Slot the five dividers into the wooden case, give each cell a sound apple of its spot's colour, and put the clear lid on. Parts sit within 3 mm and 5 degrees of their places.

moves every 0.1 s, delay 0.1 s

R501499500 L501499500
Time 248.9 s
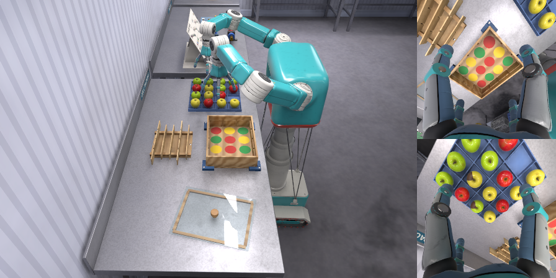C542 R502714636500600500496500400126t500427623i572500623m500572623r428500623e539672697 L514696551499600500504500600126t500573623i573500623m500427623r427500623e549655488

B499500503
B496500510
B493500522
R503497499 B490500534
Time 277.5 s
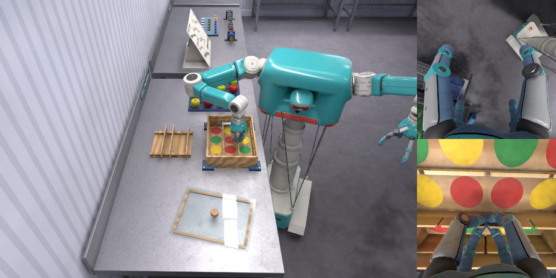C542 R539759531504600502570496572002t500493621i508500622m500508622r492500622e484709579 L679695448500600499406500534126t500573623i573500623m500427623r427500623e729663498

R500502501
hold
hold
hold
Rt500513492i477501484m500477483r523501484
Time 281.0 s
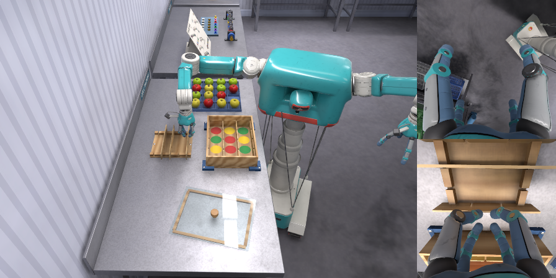C542 R477750533500600500571500570022t500483623i518500623m500518623r482500624e480694605 L679695448500600499406500534126t500573623i573500623m500427623r427500623e729663498

R500507501499501500500
R500515501
R500519500500501500500
R500518500
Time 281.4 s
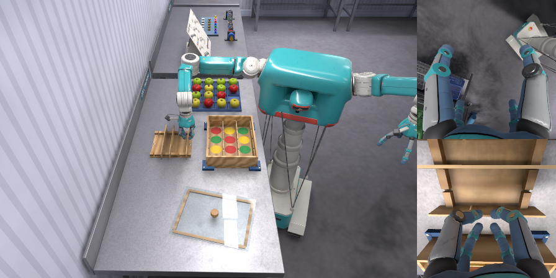C542 R476754533500600500572500570022t500483623i518500623m500518623r482500624e480695605 L679695448500600499406500534126t500573623i573500623m500427623r427500623e729663498

R500513500
R500508501t500504500i496500500m500495500r505500500
R501504501t500505500i495500500m500494500r506500500
Rt500505500i495500500r506500500
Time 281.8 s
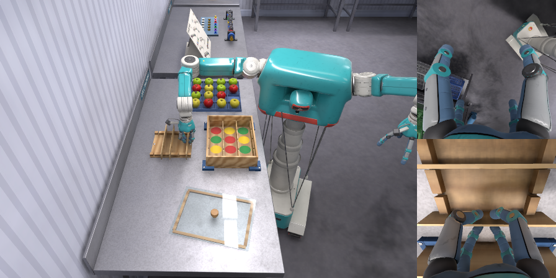C542 R476760533500600500572500569019t500484623i516500623m500516624r484500624e480698605 L679695448500600499406500534126t500573623i573500623m500427623r427500623e729663498

Rt500505500i495500500m500494500r506500500
R500499501t500505500i495500500m500494500r506500500
Rt500505500i495500500m500494500r507500500
Rt500500499i494500500m500498499r502500499
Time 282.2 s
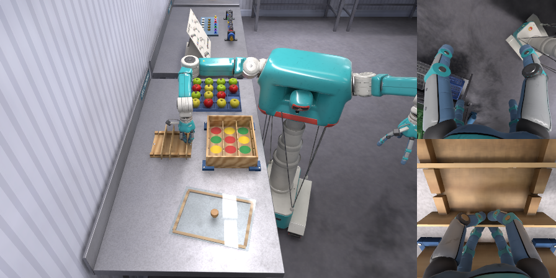C542 R477760533500600500572500569008t500490624i511500624m500511624r489500624e480698605 L679695448500600499406500534126t500573623i573500623m500427623r427500623e729663498

R500497500t500512493i483500490m500482489r519500488
R500488501t500523483i469500474m500468473r533500472
R501476501t500530475i462500459m500460459r540500458
R502461500i463500461m500462460
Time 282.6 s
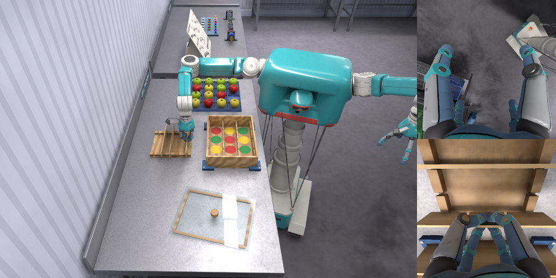C542 R476757533500600500572500569003t500492622i508500623m500508623r492500623e480697605 L679695448500600499406500534126t500573623i573500623m500427623r427500623e729663498

R504453499500499500500t500527477r538500460
R512456497500497500500
R519465494500494500500m500462461
R520477493500488500500
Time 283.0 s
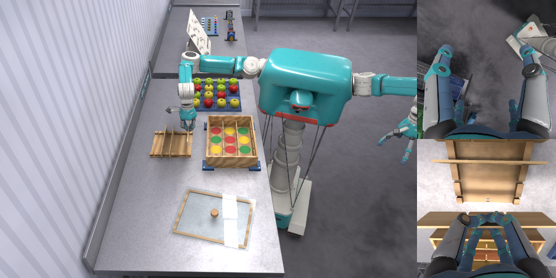C542 R481738531500600500569500573002t500493622i508500623m500508623r492500623e480691603 L679695448500600499406500534126t500573623i573500623m500427623r427500623e729663498

R518488494501484499500
R519495494501482499500
R522497492500481500500e500502490
R526498491500481500500e501500486
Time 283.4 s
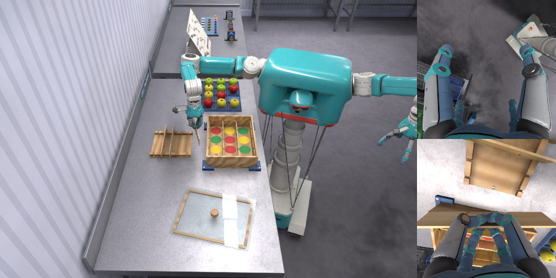C542 R490735528501600501547499588002t500493622i508500623m500508623r492500623e480691598 L679695448500600499406500534126t500573623i573500623m500427623r427500623e729663498

R528498491500481499500e501502485
R528499490500481499500e501507484
R527498490500482499500t500526479i464500461
R528499491500482499500
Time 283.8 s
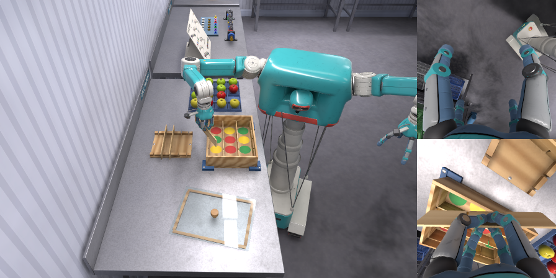C542 R502734523502600501520498598002t500493621i508500623m500508623r492500623e481693591 L679695448500600499406500534126t500573623i573500623m500427623r427500623e729663498

R529499490500482500500
R528499490500481500500
R528498490500481499500
R528498491500482499500
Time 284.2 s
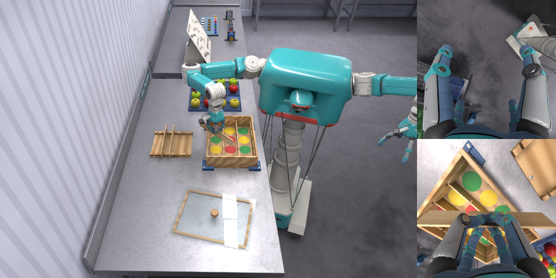C542 R513735519502600502495498600002t500493621i508500623m500508623r492500623e482695584 L679695448500600499406500534126t500573623i573500623m500427623r427500623e729663498

R527499491500482500500e507500478
R524499492500481500500e507494481
R521500493500482499500e507497483
R520505494500486499500t500525480i463500460m500462460e506504485
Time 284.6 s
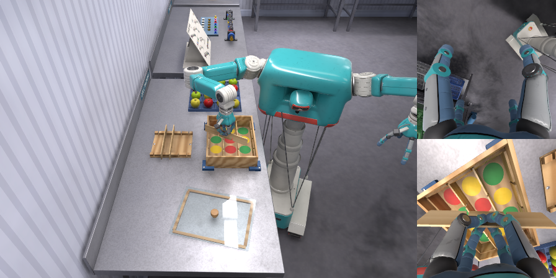C542 R524734515502600503468498595002t500493621i508500623m500508623r492500623e485695575 L679695448500600499406500534126t500573623i573500623m500427623r427500623e729663498

R518513494500491500500e506508486
R511519496500494500500
R504523499499494500500
R500519501499492500500
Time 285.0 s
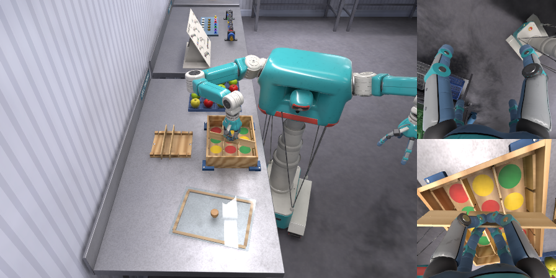C542 R530743513502600503454498589002t500493621i508500623m500508623r492500623e487700570 L679695448500600499406500534126t500573623i573500623m500427623r427500623e729663498

R500510501500490500500
hold
R500500501500498500500
R500499501
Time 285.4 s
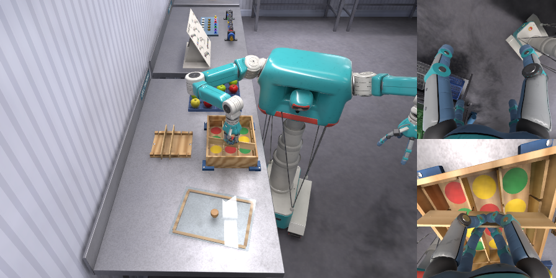C542 R530746513502600504446498584002t500493621i508500623m500508623r492500623e488701570 L679695448500600499406500534126t500573623i573500623m500427623r427500623e729663498

hold
R501498501500499500500
R501498501501493501500
R501498501502487502500
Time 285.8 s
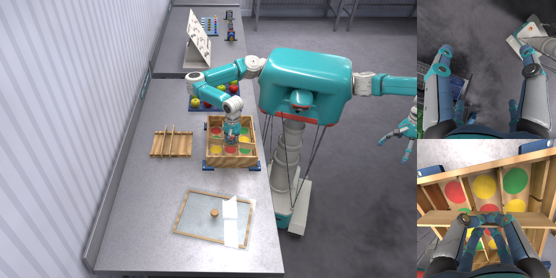C542 R530746513501600504442497581002t500493621i508500623m500508623r492500623e488701569 L679695448500600499406500534126t500573623i573500623m500427623r427500623e729663498

R500499501502486501500i463501459r538501461
R500500501500488501500
R500502501500492500500
R501505501500497500500
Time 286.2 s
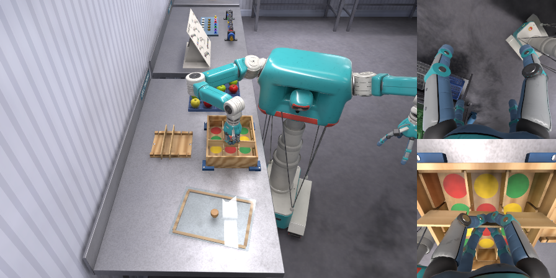C542 R530746513499600506429495570002t500493621i508500623m500508623r492500623e488701568 L679695448500600499406500534126t500573623i573500623m500427623r427500623e729663498

R500510500
R500513501
R500516501
R501517501
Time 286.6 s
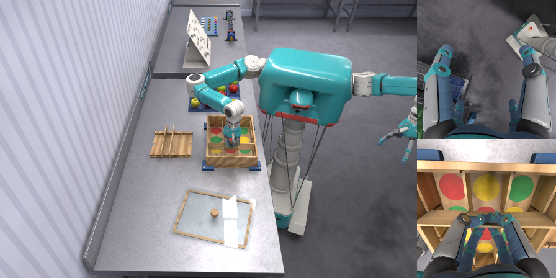C542 R530753513499600506429495570002t500493621i508500623m500508623r492500623e488704569 L679695448500600499406500534126t500573623i573500623m500427623r427500623e729663498

R501516500t500524481i463501458r538501461
R500514500
R500509501
R500505501
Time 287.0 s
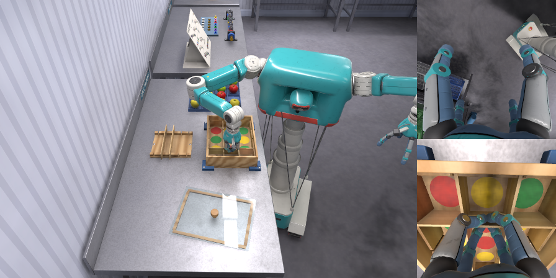C542 R530759513499600506428495570002t500493621i508500623m500508623r492500623e489707569 L679695448500600499406500534126t500573623i573500623m500427623r427500623e729663498

R500502501
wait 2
Rt500513492i476501482m500476483r523501484
Rt500499500i499500500m500499500r501500500
Rt500499500i502500500m500501500r499500500
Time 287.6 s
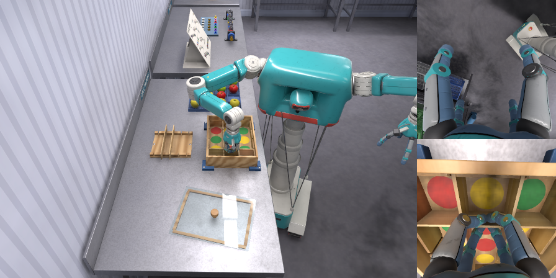C542 R530760513499600506429495570002t500493622i508500623m500508623r492500623e488708569 L679695448500600499406500534126t500573623i573500623m500427623r427500623e729663498

Rt500498500i503500500m500503500r497500500
Rt500497499i504500499m500503499r497500499
Rt500493500i507500500m500507499r492500499
Rt500491500i508500500m500508499r492500499
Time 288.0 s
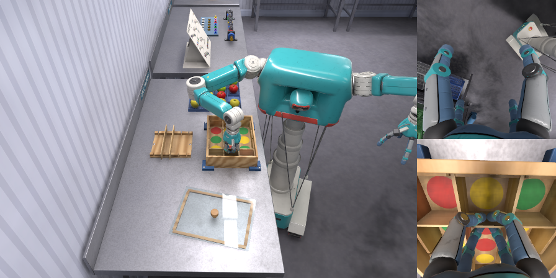C542 R530760513499600506429495570009t500490622i511500623m500512623r489500623e488708569 L679695448500600499406500534126t500573623i573500623m500427623r427500623e729663498

Rt500492501r493500500
Rt500497501i503500500m500503500r497500500
Rt500500501m500500501r500500501
R501490501
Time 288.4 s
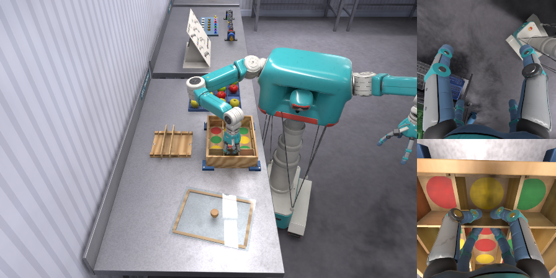C542 R530760513499600506429495570024t500481622i518500623m500518622r482500623e488708569 L679695448500600499406500534126t500573623i573500623m500427623r427500623e729663498

R501475501
R495462502
R486457505500501500500
R481465506500505500500
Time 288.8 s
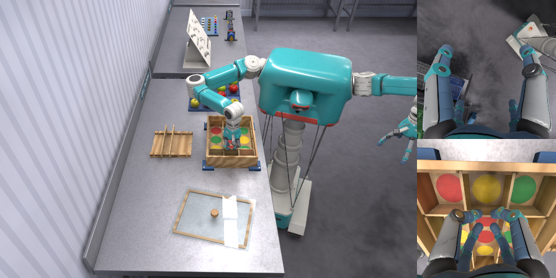C542 R529751513499600506429495570023t500482623i518500623m500518623r482500623e488703569 L679695448500600499406500534126t500573623i573500623m500427623r427500623e729663498

R483480506500512500500
R482492506499518500500
R478497507499520500500
R474498508500519501500
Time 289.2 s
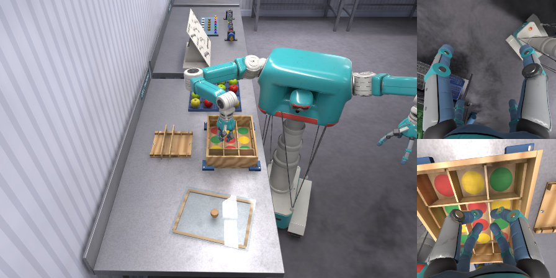C542 R520741516500600505444496583022t500482623i518500623m500518623r483500623e484697577 L679695448500600499406500534126t500573623i573500623m500427623r427500623e729663498

R471498509500519501500
R469498509499519500500
R469499509499519500500
R470499509499519501500
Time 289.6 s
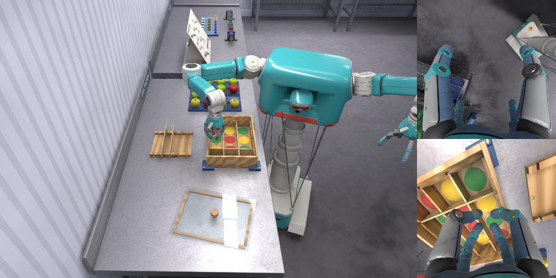C542 R509741519500600504467496594022t500482623i518500623m500518623r483500623e482696584 L679695448500600499406500534126t500573623i573500623m500427623r427500623e729663498

R470499509499519501500
R469499509499519500500
R470499509500519500500
R470499509500519500500
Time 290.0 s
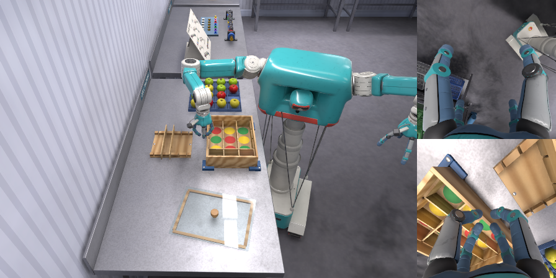C542 R495741522501600503496497600022t500482623i518500623m500518623r483500623e481694592 L679695448500600499406500534126t500573623i573500623m500427623r427500623e729663498

R470498509499519501500
R470498509499519501500
R470499509499519501500
R470499509499519500500
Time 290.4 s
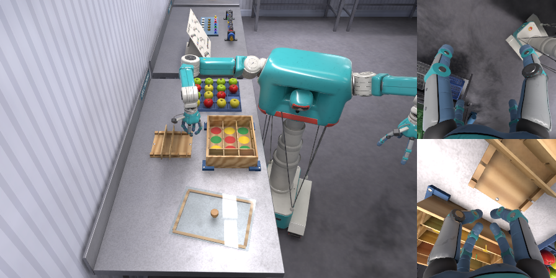C542 R482741526501600502525498597022t500482623i518500623m500518623r483500623e480692597 L679695448500600499406500534126t500573623i573500623m500427623r427500623e729663498

R469499509499519500500
R471499509500519500500
R475499508500519501500
R478500507499518501500
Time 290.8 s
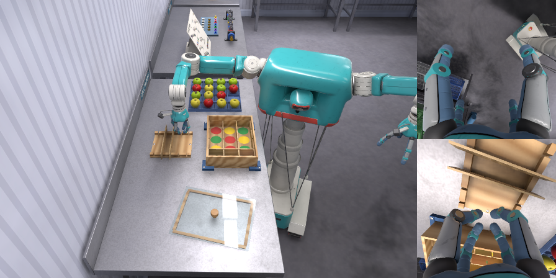C542 R469741530501600501551499586022t500482623i518500623m500518623r483500623e480691600 L679695448500600499406500534126t500573623i573500623m500427623r427500623e729663498

R479502506499517501500
R482510506500513500500
R485522505
R489522503
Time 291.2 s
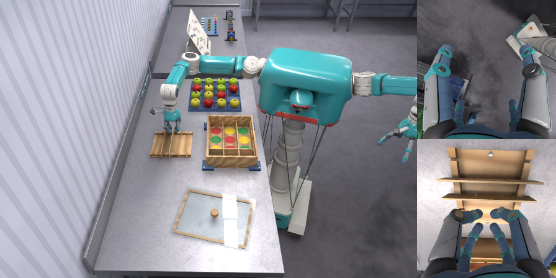C542 R459744532500600500571500570022t500482623i518500623m500518623r483500623e480692601 L679695448500600499406500534126t500573623i573500623m500427623r427500623e729663498

hold
R500501501
hold
hold
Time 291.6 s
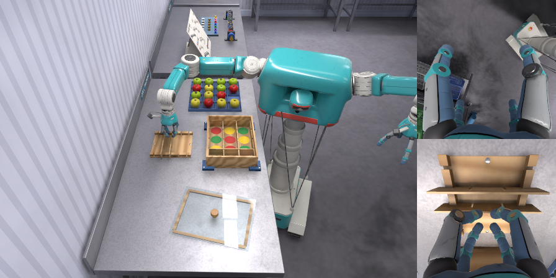C542 R456750533500600500571500570022t500482623i518500623m500518623r483500623e480694601 L679695448500600499406500534126t500573623i573500623m500427623r427500623e729663498

R500507501
R500515502
R500519502
R500517501
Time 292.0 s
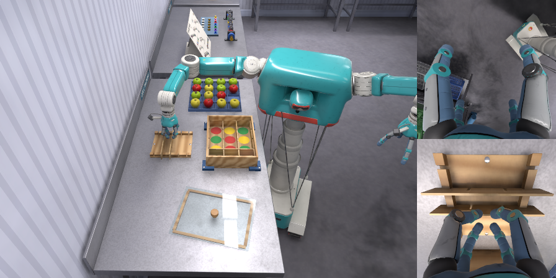C542 R456753533500600500571500570022t500482623i518500623m500518623r483500623e480695601 L679695448500600499406500534126t500573623i573500623m500427623r427500623e729663498

R501513500
R501508500t500504500i497500500m500496500r505500500
R500504501t500505500i496500500m500495500
R500501501t500505500m500495500r506500500
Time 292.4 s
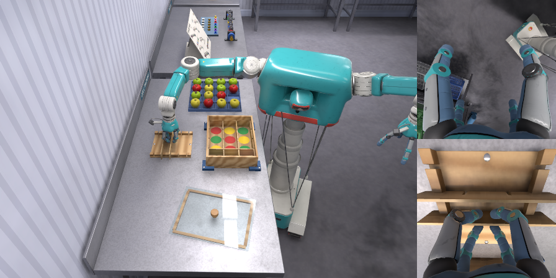C542 R457760533500600500571500570021t500483623i518500623m500517623r483500623e480698601 L679695448500600499406500534126t500573623i573500623m500427623r427500623e729663498

Rt500505500i496500501m500494500r506500500
Rt500505500i496500500m500494500r506500500
Rt500505500i495500500m500494500r506500500
Rt500500499i494500500r501500500
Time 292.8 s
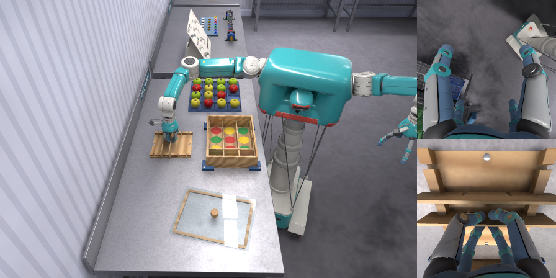C542 R456760533500600500571500570008t500489624i513500623m500511624r490500624e480698601 L679695448500600499406500534126t500573623i573500623m500427623r427500623e729663498

R500497501t500499499i495500500m500499499r501500499
R500488501t500508496i491500495m500488493r513500493
R500476501t500521488i475500481m500472479r530500479
R502461501t500529478i464500464m500461463r539500462
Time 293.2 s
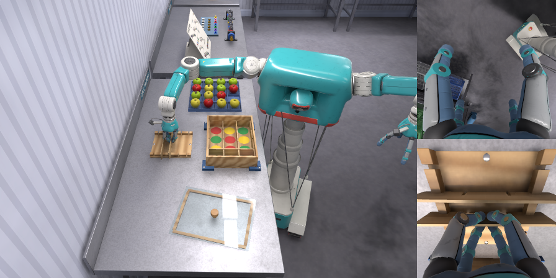C542 R456758533500600500571499570007t500489623i510500624m500509624r490500624e480697601 L679695448500600499406500534126t500573623i573500623m500427623r427500623e729663498

R505452501t500529475i463500461m500461459r540500458
R514455500500498500500t500528476i464500462m500461460r539500459
R523464500500494500500
R525477500500489500500t500527477
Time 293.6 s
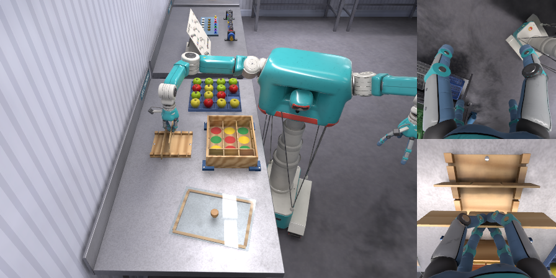C542 R461739533500600500570500572002t500493622i508500622m500508623r493500623e480689603 L679695448500600499406500534126t500573623i573500623m500427623r427500623e729663498

R524488500500484500500
R528495499500481499500
R534498499501481499500
R538499500501482499500
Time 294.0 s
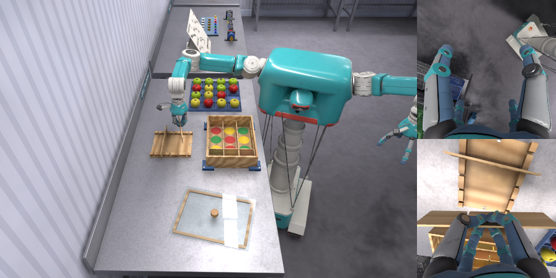C542 R472735533501600500550499587002t500492622i508500622m500508623r493500623e480688604 L679695448500600499406500534126t500573623i573500623m500427623r427500623e729663498

R539499500500481499500e501495500
R539499500500481499500e501496498
R539498499500482500500
R539498499500482499500
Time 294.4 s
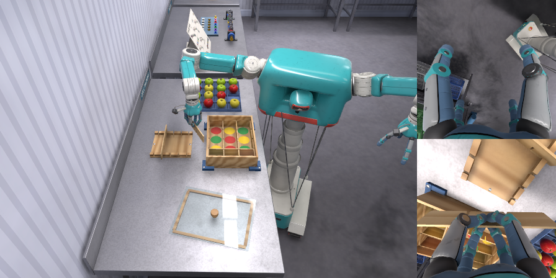C542 R489735532501600501524498597002t500492622i508500622m500508623r493500623e481687603 L679695448500600499406500534126t500573623i573500623m500427623r427500623e728663498

R539499499500481499500
R539499499500481499500
R539499499500482499500
R539499499501482500500
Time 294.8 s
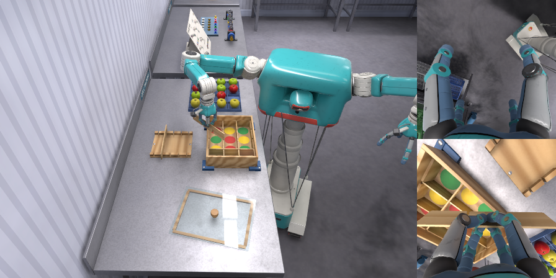C542 R504735532502600502499498600002t500492622i508500622m500508623r493500623e480688599 L679695448500600499406500534126t500573623i573500623m500427623r427500623e728663498

R538499499501481500500
R535499499500481499500
R531500500500482499500
R527505500500486499500
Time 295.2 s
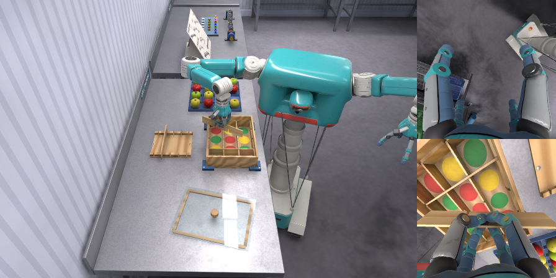C542 R522735531502600503468498595002t500492622i508500622m500508623r493500623e482692588 L679695448500600499406500534126t500573623i573500623m500427623r427500623e728663498

R523511500500491499500t500527478i463500461
R513519500500494500500
R504524500500495500500
R501519501500492500500
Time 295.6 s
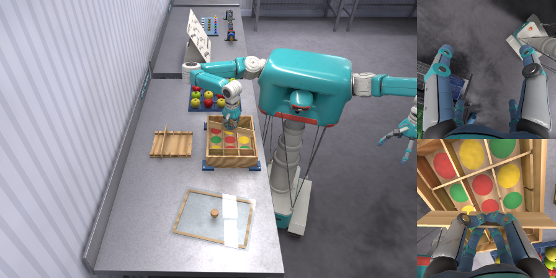C542 R530740531502600504456498590002t500492622i508500622m500508623r493500623e482695584 L679695448500600499406500534126t500573623i573500623m500427623r427500623e728663498

R500510501500490500500
R500503501500493500500
R500500500
hold
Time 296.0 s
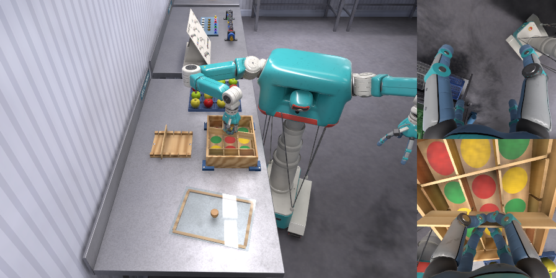C542 R530746531501600504445497584002t500492622i508500622m500508623r493500623e482699583 L679695448500600499406500534126t500573623i573500623m500427623r427500623e728663498

hold
R501498502500494500500
R501498502500488500500
R501500502500486501500
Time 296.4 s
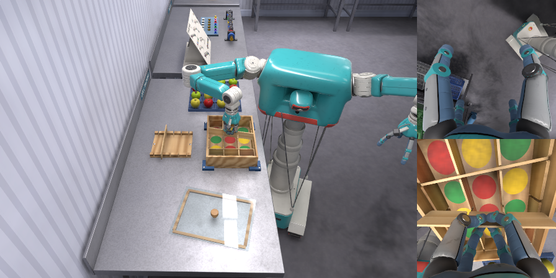C542 R530746531501600504443497582002t500492622i508500622m500508623r493500623e482699583 L679695448500600499406500534126t500573623i573500623m500427623r427500623e728663498

R501501501500488501500
R500503501500493500500
R500505501
R500509501
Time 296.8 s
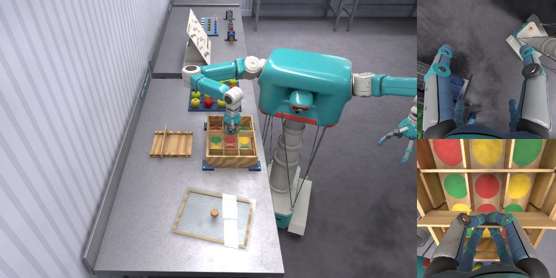C542 R530747531500600505430497571002t500492622i508500622m500508623r493500623e482700583 L679695448500600499406500534126t500573623i573500623m500427623r427500623e728663498

R500513500t499526479i463500460m499461460
R500516500
R500517500
R500516501
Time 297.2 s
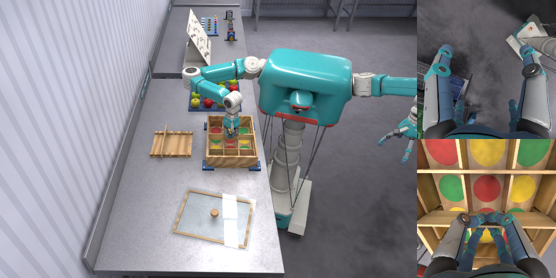C542 R530753531500600505430497571002t500492622i508500622m500508623r493500623e482702583 L679695448500600499406500534126t500573623i573500623m500427623r427500623e728663498

R500514501
R501510501
R501506501
hold
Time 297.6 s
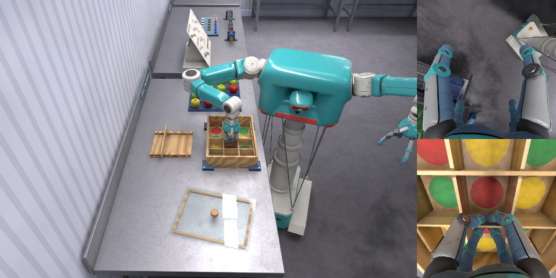C542 R530760531500600505430497571002t500492622i508500622m500508623r493500623e483706583 L679695448500600499406500534126t500573623i573500623m500427623r427500623e728663498

hold
hold
Rt500514491i477500483m499476483r524500483
Rt500501500i499500500m500499500r501500500
Rt500499500i501500500m500501500r499500500
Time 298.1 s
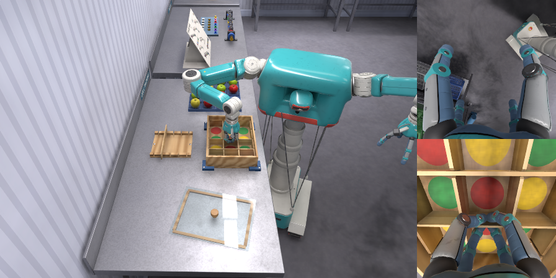C542 R530760531500600504430497571003t500491622i509500622m500508623r492500623e483706583 L679695448500600499406500534126t500573623i573500623m500427623r427500623e728663498

Rt500498500i503500500m500503500r497500500
Rt500497499i504500499m500503499r497500499
Rt500493500i507500500m500508499r492500499
Rt500491500i508500500m500509499r491500499
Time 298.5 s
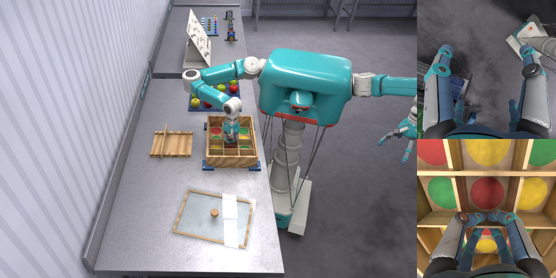C542 R530760531500600504430497571010t500488622i512500622m500511623r489500623e483706584 L679695448500600499406500534126t500573623i573500623m500427623r427500623e728663498

Ri505500501m500507500r493500500
Rt500498501m500503501r497500501
hold
R500491500
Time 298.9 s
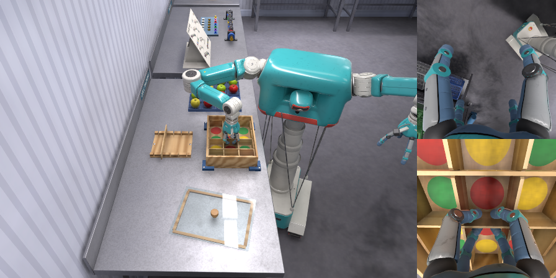C542 R530760531500600505430497571024t500481623i518500623m500519623r482500623e483706584 L679695448500600499406500534126t500573623i573500623m500427623r427500623e728663498

R500477501t500501500m500499500
R496465501
R489457501
R483463501500504500500
